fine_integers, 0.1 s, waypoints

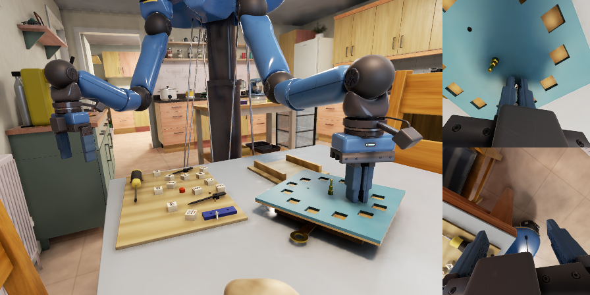R 590 -148 103, 0 0 -100, 0 -100 0, 94. L 506 560 53, 0 0 -100, -42 91 0, 7. Base. Camera 1005 506 267, -88 -42 -24, -42 91 -5
59017,-14837,10261,31406,24,11,9400,50588,56042,5301,6727,-30680,47,742,0,0,0

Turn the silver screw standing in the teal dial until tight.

58959,-14822,10283,31434,22,125,9400,50630,56074,5275,6190,-30789,47,28,-8,-1,2
